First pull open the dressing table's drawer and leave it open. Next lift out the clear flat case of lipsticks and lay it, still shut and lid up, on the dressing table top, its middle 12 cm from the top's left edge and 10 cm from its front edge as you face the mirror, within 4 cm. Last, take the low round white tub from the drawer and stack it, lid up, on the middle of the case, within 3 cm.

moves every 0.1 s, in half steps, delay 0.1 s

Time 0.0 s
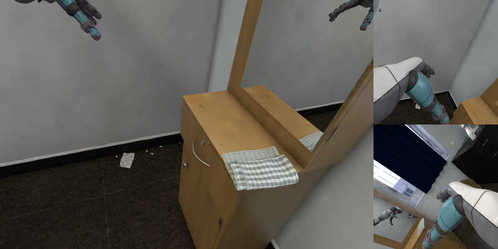C539 R442556217550511586586509449119t521486652i530630654m506630655e302620182 L441543400563574524530505405119t521513652i530370654m506370654e360468448

hold
L506510495504504501500t500497501i500503501m500504500e511484486
R500500500 L517528490512508501500t500493501i500507501m500507500e530462460
L520530487512510501500t500490501i500510501m500510500e532458454
L512518491t500490500i500510500m500510500e517476470
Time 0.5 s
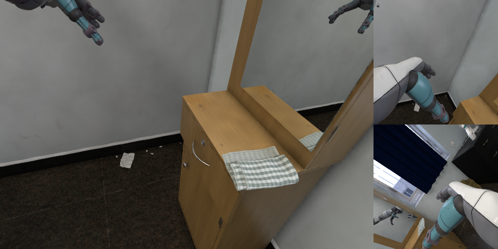C539 R442556217550511586586509449119t521486652i530630654m506630655e302620182 L444547399564573525526510404108t522506653i530379655m506377654e364463443

Lt500490500i500509500m500511500e503494492
L496500502500500500500t500490500i500510500m500511500
L499500502t500489500i500510500m500511500
Lt500489500i500510500m500510500
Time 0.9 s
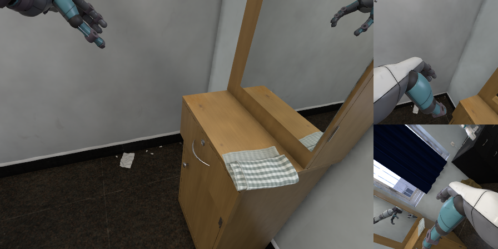C539 R442556217550511586586509449119t521486652i530630654m506630655e302620182 L444547398564573525526511404085t522495653i530390655m506390654e365462442

Lt500489500i500510500m500510500
Lt500490500i500510500m500511500
Lt500490500i500511500m500511500
L501504498497500500500t500491500i500511500m500511500
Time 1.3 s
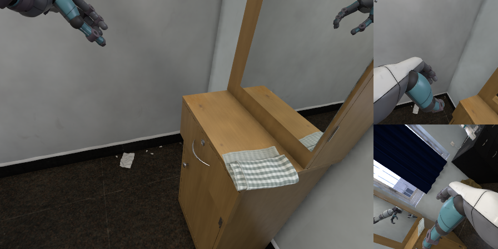C539 R442556217550511586586509449119t521486652i530630654m506630655e302620182 L444548398564573525526511404055t522480653i530405655m506405655e365462441

L504512495494500501500t500491500i500511500m500511500
L506520492490500500500t500491500i500506500m500505500e505512506
L508528489486500499500t500491500i500506500m500505500e507516508
L511536486482500501500t500498499i500505499e510522510
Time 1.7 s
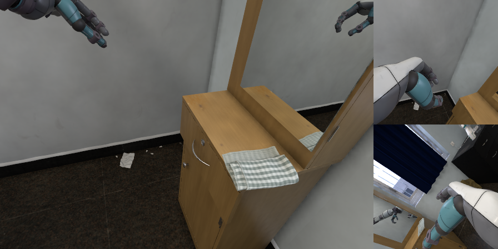C539 R442556217550511586586509449119t521486652i530630654m506630655e302620182 L445551397564574521526505404034t522469653i530415655m506415655e366464443

L514544481477498500500t501486496i500514497m500508498e515528514
L516550475473498500500t500499500i500501500m500502500e515534516
L517558470469498502500t500495499i500503499m500502499e517540518
L516562465466496502500t501485496i500508497m500505498e519544522
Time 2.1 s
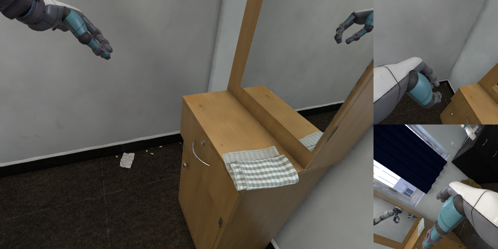C539 R442556217550511586586509449119t521486652i530630654m506630655e302620182 L448560392564576511527491404022t522463652i530422654m506420654e368469445

L517566460462494501500t500503501i500496501m500499501e520550523
L516570455456492502500i500493502e518554523
L515574449453492503500t499511503e516562525
L516576442450490503500e518568526
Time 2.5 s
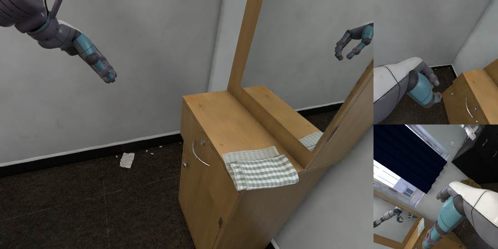C539 R442556217550511586586509449119t521486652i530630654m506630655e302620182 L451573383562578493532466412024t522464653i530420654m506419655e373478448

L515576436446486505500m500499500e518574526
L516574432444484505500e516578525
L514574428441482506500e514584525
L515570424438478506500e512590524
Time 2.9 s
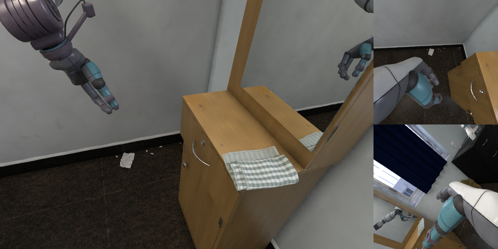C539 R442556217550511586586509449119t521486652i530630654m506630655e302620182 L454588369562573472542438433027t521466653i530419655m506418655e377493453

L515566419437474508500e512592521
L518562419436472509500e510594517
L518556419433470513500e504594515
L520548420432468514500e499598514
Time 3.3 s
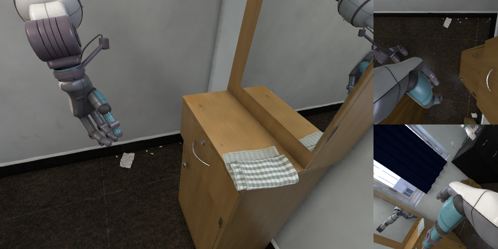C539 R442556217550511586586509449119t521486652i530630654m506630655e302620182 L458601353566561456555421473027t521466653i530419655m506418655e380511457

Re499498502 L522544424432464514500
L527538428431462516500
L531534435431460519500e492596504
L532534444433458520500
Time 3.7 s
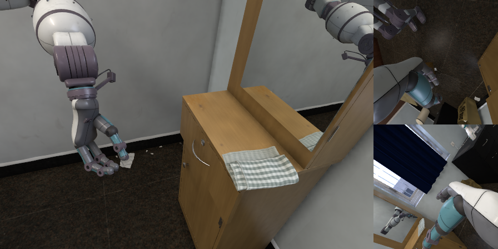C539 R442556217550511586586509449119t521486652i530630654m506630655e302620182 L463609336574544449564430532027t521466653i530419655m506418655e380538459

L536532452432456521500
L540526460432454521500
L542522471432452521500e473602492
L546512479433452520500e471600488
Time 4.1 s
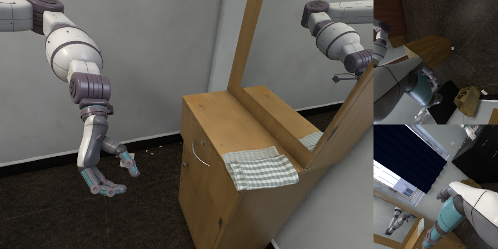C539 R442556217550511586586509449119t521486652i530630654m506630655e302620182 L470614329582536455557460572027t521466653i530419655m506418655e377554459

L552502487430452517500e468602483
L556486495428452513500
L558476506427452511500
L558470516428452509500e465602469
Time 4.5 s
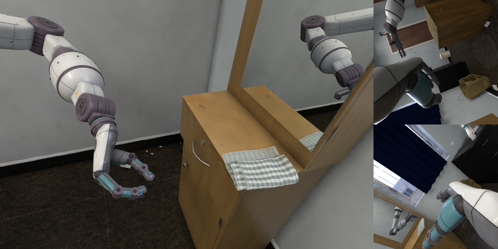C539 R442556217550511586586509449119t521486652i530630654m506630655e302620182 L481613327591529469530507595027t521466653i530419655m506418655e372573456

L555474526430452507500e469592467
L553478537434454505500e469586465
L543490547435454507500e465590459
L537496555438456506500e467584458
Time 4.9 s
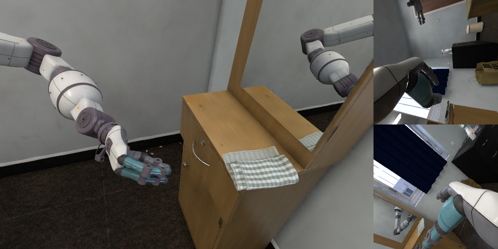C539 R442556217550511586586509449119t521486652i530630654m506630655e302620182 L494608336596525489495556583027t521466653i530419655m506418655e364594448

L530506560441456506500e469578457
L525514561445458504500e471572456
L517522560449458505500e472566457
L510528560452460504500e473560455
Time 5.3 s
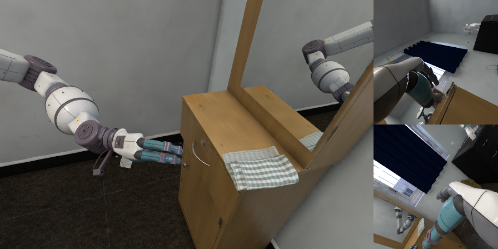C539 R442556217550511586586509449119t521486652i530630654m506630655e302621182 L499610347596528504474580555027t521466653i530419655m506418655e360605442

L504532558456462505500e475556456
L499534554460466503500e475550459
L496536549465468504500e479546462
L493536542468470503500e482540464
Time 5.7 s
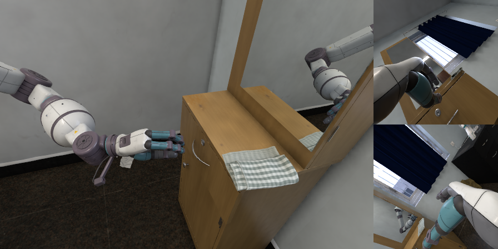C539 R442556217550511586586509449119t521486652i530630654m506630655e302620182 L499617359592535517462590521027t521466653i530419655m506418655e355615435

L490536537472472504500e485536466
L489532532478476503500e485530469
L490528527480480503500e488526473
L490524523484482501500e491520478
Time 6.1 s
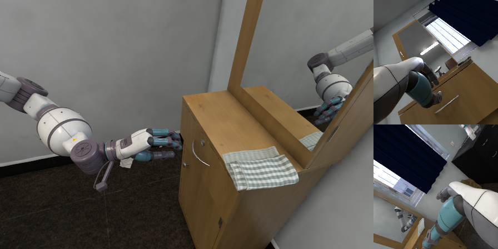C539 R442556217550511586586509449119t521486652i530630654m506630655e302621182 L497624366587542526457590497027t521466653i530419655m506418655e351622429

L491520518487486500500e494518481
L493514512492488501500e495512486
L497510508494492501500
L498504503497496500500
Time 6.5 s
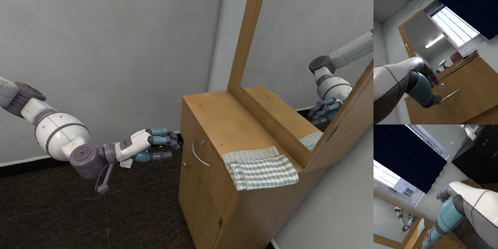C539 R442556217550511586586509449119t521486652i530630654m506630655e302620182 L495628370584545530457589485027t521466653i530419655m506418655e349626425

hold
hold
hold
L516508505
L533514509
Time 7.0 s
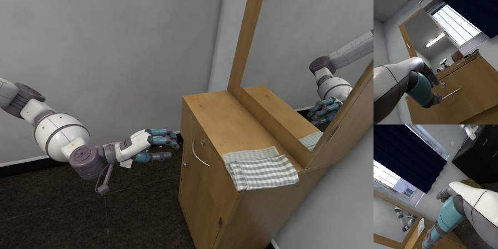C539 R442556217550511586586509449119t521486652i530630654m506630655e302620182 L496629370584545530457589485027t521466653i530419655m506418655e349626424

L545520513
L545522516
L545522516
L545520516
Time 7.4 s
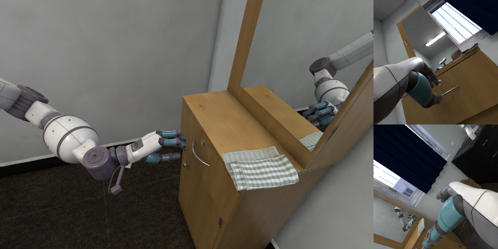C539 R442556217550511586586509449119t521486652i530630654m506630655e302620182 L505633373584545530458589485027t521466653i530419655m506418655e354627421

L546522515e532496491
L545522516
L542520514
L535516513
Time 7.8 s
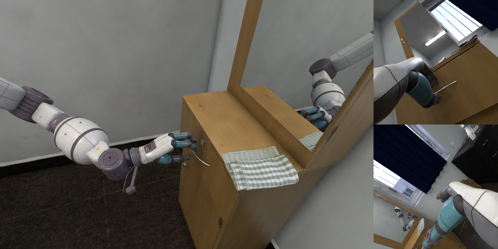C539 R442556217550511586586509449119t521486652i530630654m506630655e302621182 L513637376584545530458589485027t521466653i530419655m506418655e359626420

L522508507
hold
L502502501
Li500497501
hold
Lt500497500i500502500m500503500
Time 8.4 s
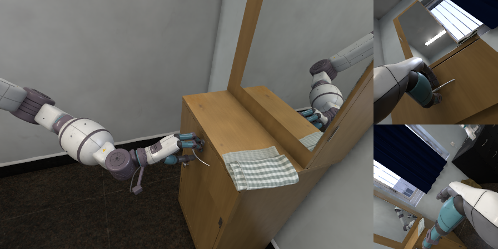C539 R442556217550511586586509449119t521486652i530630654m506630655e302621182 L516638377584545530458589485026t521466653i530420654m506418654e362626418

Lt500495500i500504500m500505500
Lm500505500
Lt500496500i500504500m500505500
Lt500496500i500504500m500505500
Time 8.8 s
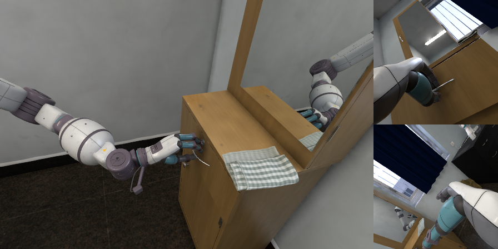C539 R442556217550511586586509449119t521486652i530630654m506630655e302621182 L517638377584545530457589485017t522461653i530424654m506423655e362626418

Lt500496500i500504500m500505500
Lt500496500i500504500m500505500
Lt500496500i500504500m500505500
Lt500496500i500504500m500505500
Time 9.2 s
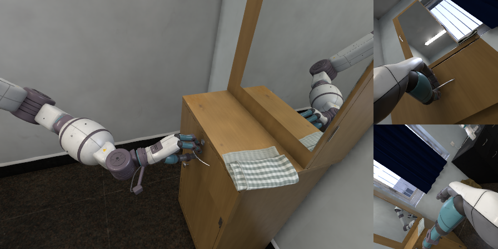C539 R442556217550511586586509449119t521486652i530630654m506630655e302621182 L517638377584545530457589485007t522457653i529429654m506430655e362626418

Lt499500500i500504500m500505500
Li500504500m500501500
Lt500492498i500503499m500503498
Lt502477492i500511495m500507496
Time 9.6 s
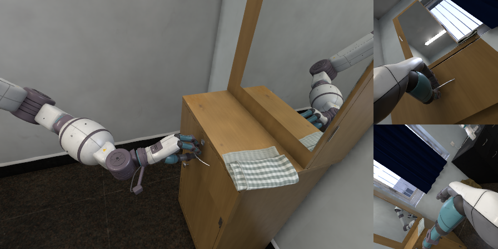C539 R442556217550511586586509449119t521486652i530630654m506630655e302621182 L517638377584545530457589485003t521457653i529434655m506433655e362626418

Lt504465485i499519490m501512494
L488498496t505463482i499521489m501513493
L470496490i501521490m501513493
L444488478t504470485
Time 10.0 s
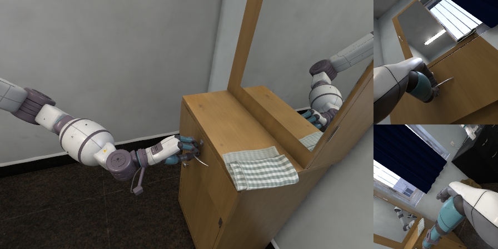C539 R443556217550511586586509449119t521486652i530630654m506630655e302621182 L516640377584546530457589485000t522446651i528439651m506439652e362626418

L423486470e454506515
L407486464e444506518
L397486461t504471486e438508516
L394486458m500508496e435510514
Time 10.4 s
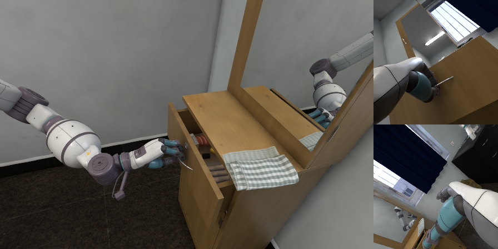C539 R442556217550511586586509449119t521486652i530630654m506630655e302620182 L499640371584546530457589485000t522447651i529439652m506440652e350628421

L391486459e434510511
L392488457e434508508
L391488459e435508504
L393488460e436508502
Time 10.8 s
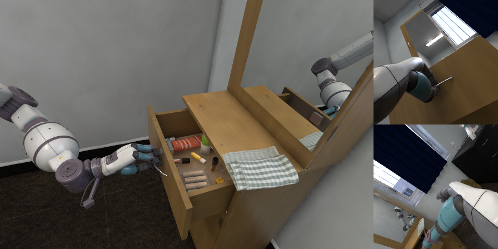C539 R442556217550511586586509449119t521486652i530630654m506630655e302621182 L482640365584546530457589485000t521447651i529439652m505440652e341629423

L394488458t505470486i500518491m502509495e436508502
L401488462e441506499
L411490466t505469485e447506498
L429490472m500507496e458504496
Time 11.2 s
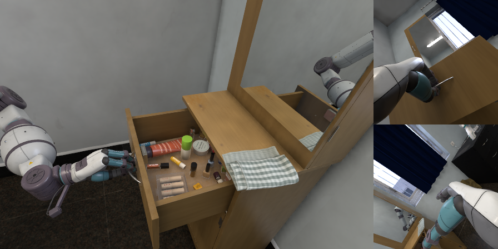C539 R442556217550511586586509449119t521486652i530630654m506630655e302620182 L462640358584546530457589485000t522447651i530439652m507441652e328631423

L447490478
L463490483
L474490488
L482490491
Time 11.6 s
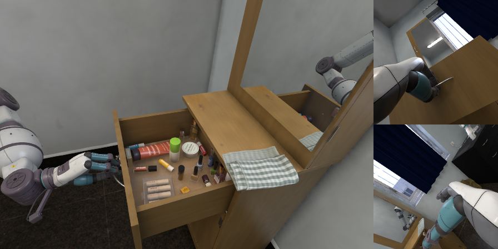C539 R442556217550511586586509449119t521486652i530630654m506630655e302620182 L453640355584546530457589484000t521447651i530439652m507441652e322631423

hold
Lt505468484
hold
hold
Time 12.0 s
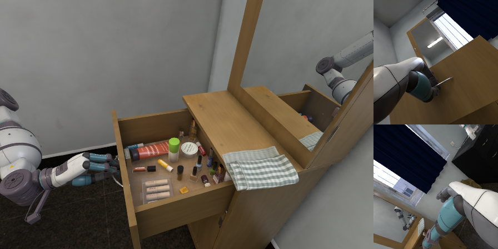C539 R442556217550511586586509449119t521486652i530630654m506630655e302620182 L452640354584546530457589484000t521447651i530438653m507440652e321631423

L486490492
L482490491
L478490489i498520490
L477488488
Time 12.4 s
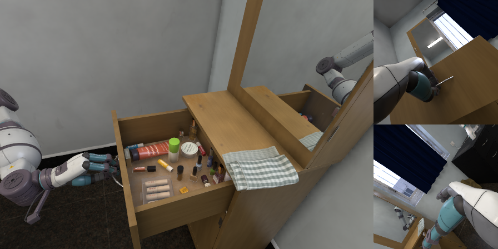C539 R442556217550511586586509449119t521486652i530630654m506630655e302620182 L452640354584546530457589484000t521446651i531437653m507439653e320631423

hold
Lm500510494
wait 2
L474488488t502483493i499511495m499505497
L469488485t499500500i500501500m499500500
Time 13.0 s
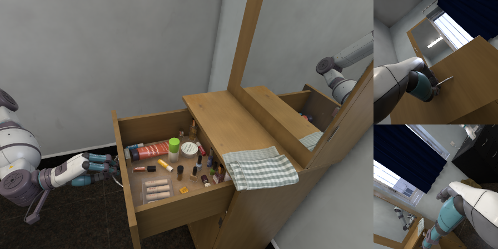C539 R443556217550511586586509449119t521486652i530630654m506630655e302620182 L452640354583546531457589484000t522446651i531436653m508439653e320631422

L465488484t500501500i500500499
L459488482i500502499m500502498
L452490481t501499499i499505498m500506496
L446496479t500498499i499506498m500509495
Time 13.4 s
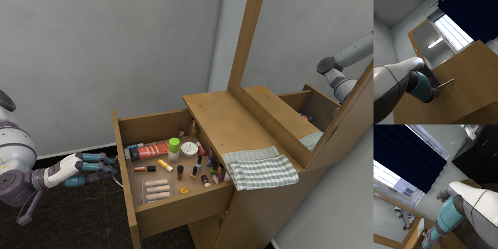C539 R442556217550511586586509449119t521486652i530630654m506630655e302620182 L447638352584545530458589485001t522450652i532429656m508428658e318631422

L464502488t500504500i500499499m500504496e482500501
Lt500510501i500492500m500490499
Lt500514502i499488501m499485501
Lt500515502i499487501m499484502
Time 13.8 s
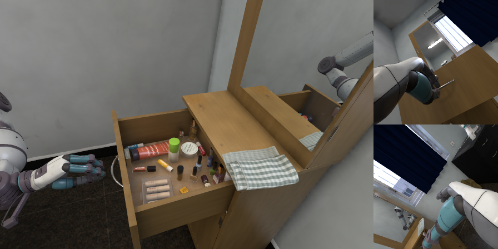C539 R442556217550511586586509449119t521486652i530630654m506630655e302621182 L441638350584545530457589485012t522458652i531425654m507426653e314631422

Lt500514501i499487500m499487501
R500496500e496492495 L500496500t500513500i500488500m499488500e490502493
R500486500e489474482 L501486498t500512500i500488500m499489500e472502477
R498472499e485452474 L500474497t500512500i500489500m499489500e457496463
